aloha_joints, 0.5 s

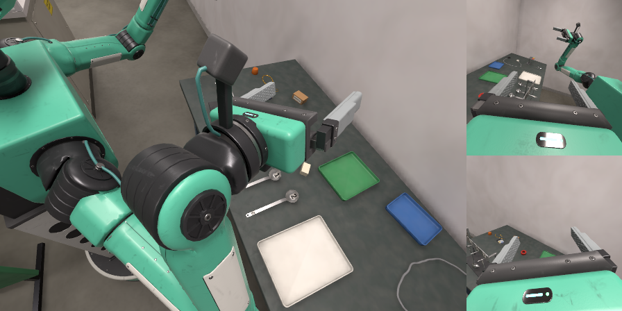R joints 43 70 34 129 -102 88 1, 404 -464 588, 99 12 -7, 14 -90 42, 110. L joints 68 24 -23 91 -57 78 -27, 576 67 499, -21 -98 -7, -97 20 11, 110. Torso joints 637. Base. Camera 182 -565 773, 39 38 -84, 78 -62 8
[1.187, 0.413, -0.397, 1.592, -0.989, 1.368, -0.471, 1.00, 0.755, 1.230, 0.591, 2.253, -1.774, 1.532, 0.013, 1.00, 0.637, 0.000, 0.000, 0.000]

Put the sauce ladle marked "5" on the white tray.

[1.187, 0.414, -0.397, 1.590, -0.989, 1.369, -0.472, 1.00, 0.755, 1.231, 0.588, 2.253, -1.775, 1.531, 0.014, 1.00, 0.637, -0.050, 0.106, -0.120]
